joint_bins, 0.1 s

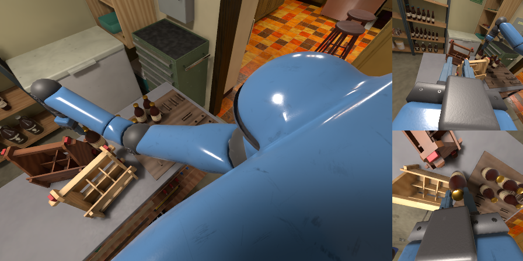R joints -20 53 58 1 -106 -16, 684 9 300, 8 4 -100, 59 -80 2, 29. L joints 96 -6 143 100 -109 -40, 271 403 445, 96 -24 -13, -24 -97 5, 26. Torso joints 826. Base. Camera 80 -50 878, 37 -39 -84, -72 -69 0

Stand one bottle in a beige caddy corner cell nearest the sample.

120 130 125 127 127 146 0 128 128 128 128 128 128 71 128 128 128 128
